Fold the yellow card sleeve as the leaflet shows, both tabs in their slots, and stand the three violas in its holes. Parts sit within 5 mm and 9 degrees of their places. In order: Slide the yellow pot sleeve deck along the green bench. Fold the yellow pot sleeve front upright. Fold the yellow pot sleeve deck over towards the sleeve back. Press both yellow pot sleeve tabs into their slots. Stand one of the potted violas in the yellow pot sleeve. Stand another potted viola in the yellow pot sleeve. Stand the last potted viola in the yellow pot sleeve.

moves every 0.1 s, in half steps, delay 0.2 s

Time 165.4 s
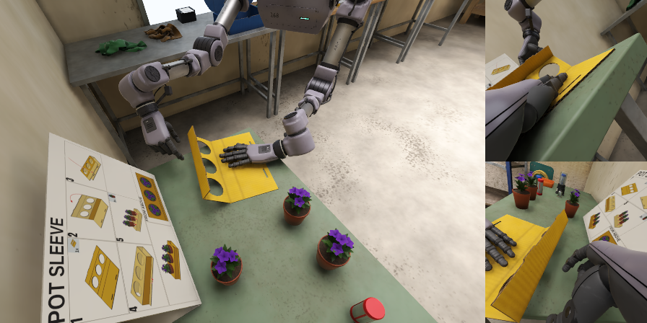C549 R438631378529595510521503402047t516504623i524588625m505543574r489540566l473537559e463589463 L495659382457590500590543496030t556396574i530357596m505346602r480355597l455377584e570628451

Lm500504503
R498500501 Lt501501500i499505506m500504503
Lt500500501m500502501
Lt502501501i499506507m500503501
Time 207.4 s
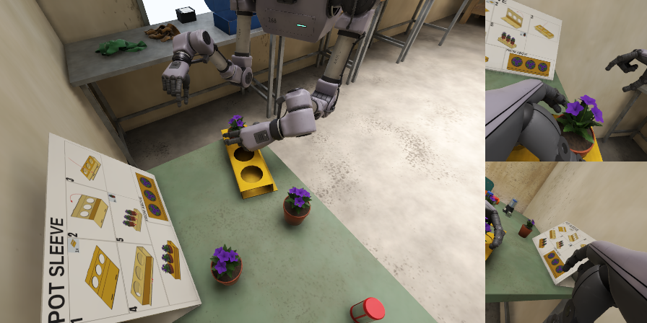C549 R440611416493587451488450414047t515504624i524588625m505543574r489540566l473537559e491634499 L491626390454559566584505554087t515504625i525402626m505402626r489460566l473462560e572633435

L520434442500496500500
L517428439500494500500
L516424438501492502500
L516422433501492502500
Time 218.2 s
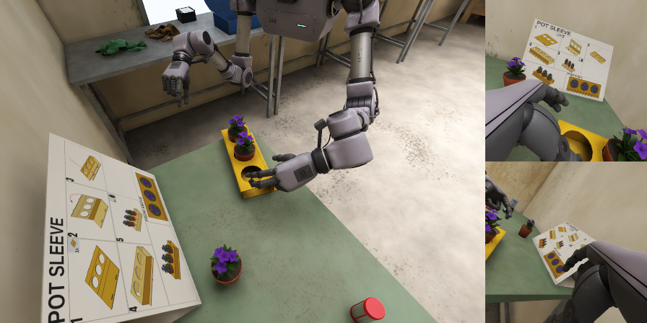C549 R440611416493587451488450414047t515504624i524588625m505543574r489540566l473537559e491634499 L508619342438559552567505574089t515505625i525401626m505401626r489460566l473463560e593619403

L500502425500464500500
L495502422498464501500
L489502423498466501500
L484502422500464500500
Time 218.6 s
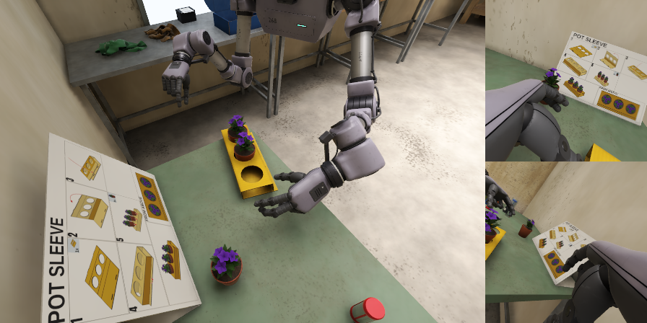C549 R440611416493587451488450414047t515504624i524588625m505543574r489540566l473537559e491634499 L510619324427559535546505589089t515505625i525401626m505401626r489460566l473463560e591616400

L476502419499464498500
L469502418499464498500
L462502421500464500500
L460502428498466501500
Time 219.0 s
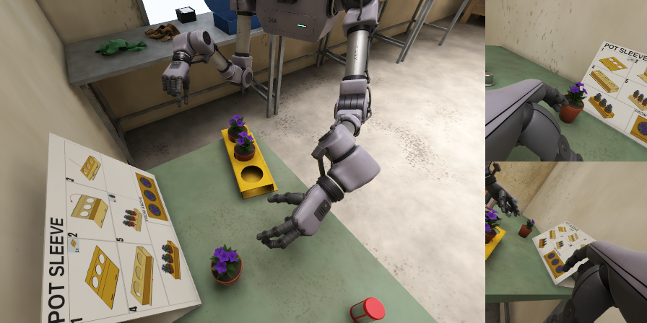C549 R440611416493587451488450414047t515504624i524588625m505543574r489540566l473537559e491634499 L507620306420559515522505597089t515505625i525401626m505401626r489460566l473463560e580613397

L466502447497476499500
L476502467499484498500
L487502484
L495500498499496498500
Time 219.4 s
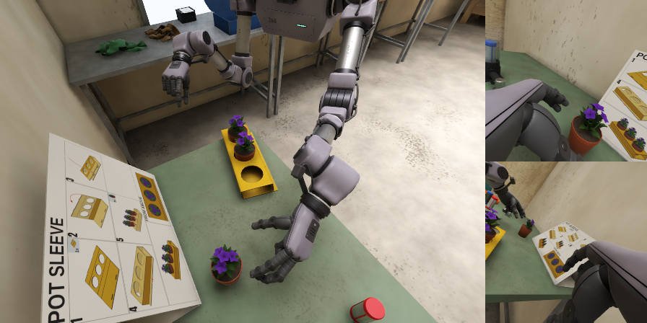C549 R440611416493587451488450414047t515504624i524588625m505543574r489540566l473537559e491634499 L500620289419558496500506600089t515505625i525401626m505401626r489460566l473463560e566604393

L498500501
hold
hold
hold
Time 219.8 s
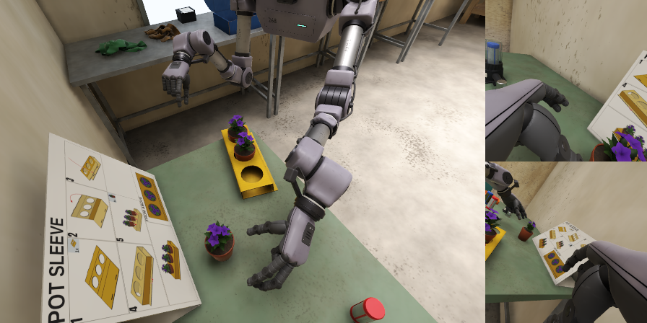C549 R440611416493587451488450414047t515504624i524588625m505543574r489540566l473537559e491634499 L498620287420559493495506600089t515505625i525401626m505401626r489460566l473463560e563602392

L504494509500502500500
L504490522500506500500
L490496539500516500500
L470506549500524500500
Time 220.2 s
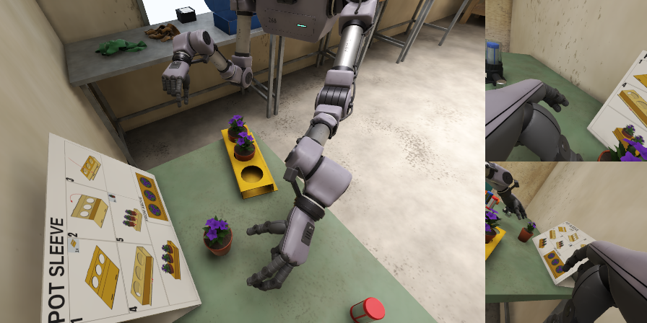C549 R440611416493587451488450414047t515504624i524588625m505543574r489540566l473537559e491634499 L498619288420559493496506600089t515505625i525401626m505401626r489460566l473463560e563603393

L467508541501522502500
L475506529501514502500
L488502518500508500500
hold
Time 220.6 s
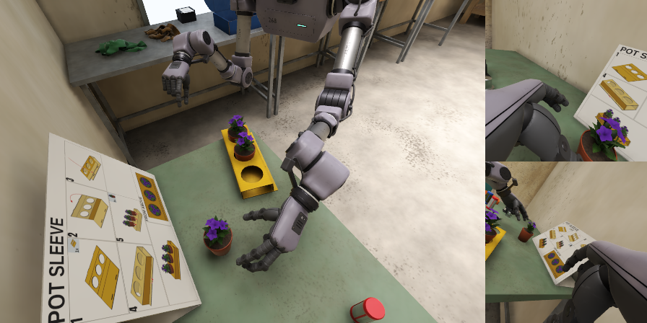C549 R440611416493587451488450414047t515504624i524588625m505543574r489540566l473537559e491634499 L494620297419559504509506599089t515505625i525401626m505401626r489460566l473463560e564606395

L500500500
hold
L497502499
L484510504
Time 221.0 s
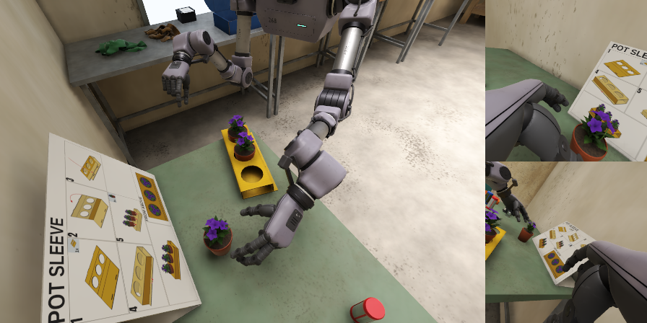C549 R440611416493587451488450414047t515504624i524588625m505543574r489540566l473537559e491634499 L492620299420559507513506599089t515505625i525401626m505401626r489460566l473463560e564607396

L471520509
L461526511
L458530513t500499500i500501500m500501500
L462526509t500496500i500504500m500504500
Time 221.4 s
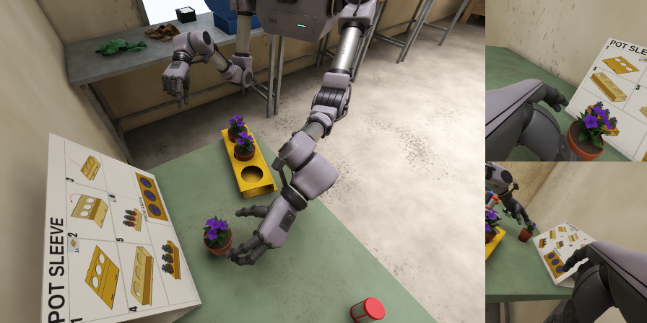C549 R440611416493587451488450414047t515504624i524588625m505543574r489540566l473537559e491634499 L488623301419559507513506599089t515505625i525401626m505401626r489460566l473463560e562607397

L468524506
L473520502t500499500i500499500m500501500
L477516503t500494501i500502501m500503500r500499499l500499499
L487508501t500501500i500499500m500500499r500499500l500499500
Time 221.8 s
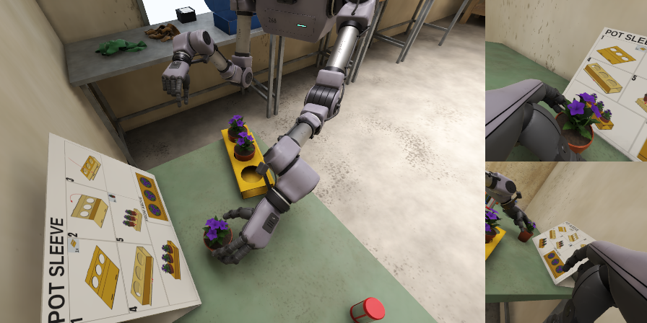C549 R440611416493587451488450414047t515504624i524588625m505543574r489540566l473537559e491634499 L480629302419559507513506599082t515502625i525405626m505404626r489460566l473463560e556605398

L496504500t500495501i500503500m500503500r500500499l500500499
Lt500491500i500505500m500504500r500500497l500500497
Lt500502499i500498499m500502500r500500501l500501500
Lt500502499i500500499m500504500l500500501
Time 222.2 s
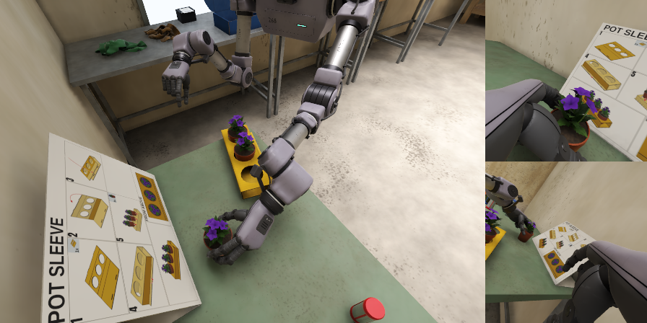C549 R440611416493587451488450414047t515504624i524588625m505543574r489540566l473537559e491634499 L478631303420559507513506599079t515499625i525405626m505406625r489460565l473462559e554603398

Lt500501499i500502499m500505500
hold
Lt500496500i499506500m500505500
Lt500496500i499506500m500499500
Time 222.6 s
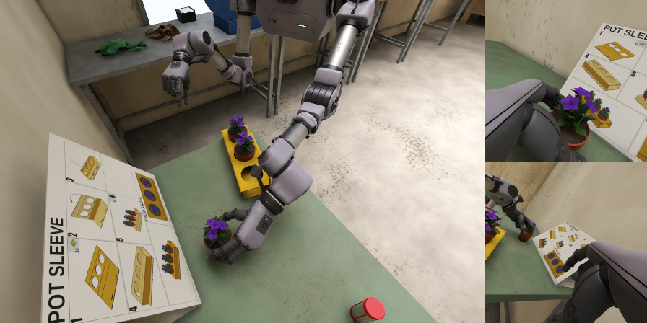C549 R440611416493587451488450414047t515504624i524588625m505543574r489540566l473537559e491634499 L478631302420559507513506599073t515497625i525408625m505411625r489460566l473462559e554603398

Lt500496500i499506500
Lt500496500i499506500
Lt500501500i500501500m500501500
Lt500495500i500503500m500504499r500500499
Lt500489500i500505500m500507499r500500497l500500498
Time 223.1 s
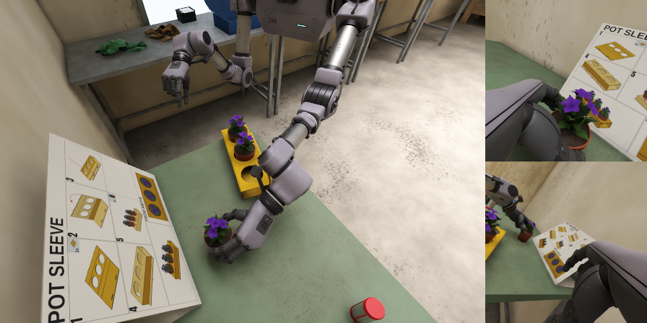C549 R440611416493587451488450414047t515504624i524588625m505543574r489540566l473537559e491634499 L478631302420559507513506599066t515493624i524414625m505411625r489460566l473462559e554603398

Lt501484499i499507500m500507499
Lt501486499i499508500r500500497l500500497
Lt501486499i499510500m500507500r500500497
Li499511500l500500498
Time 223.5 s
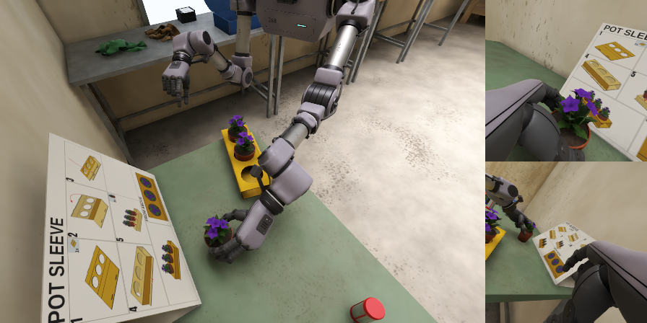C549 R440611416493587451488450414047t515504624i524588625m505543574r489540566l473537559e491634499 L478631302420559507513506599061t515491625i524414625m505415625r489459564l473462558e554603398

Lt501486499r500500497l500500498
Lm500507499r500500497l500500498
L500496500
L500476500r500499497l500499498
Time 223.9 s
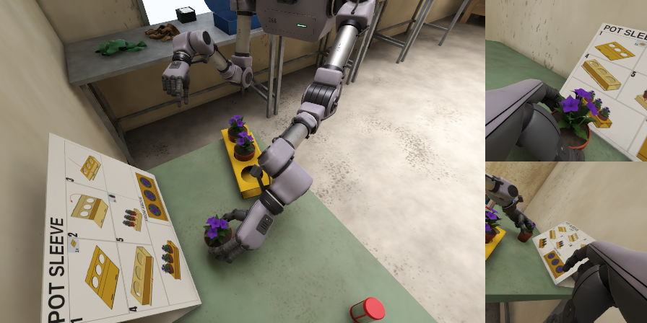C549 R440611416493587451488450414047t515504624i524588625m505543574r489540566l473537559e491634499 L478631302420559507513506599061t515491624i524415625m505416625r489459560l473462555e554603398

L501452502
L501434504
L504430509500502500500t502485499i499509500m500506499r500499499l500499498
L512436523500512500500
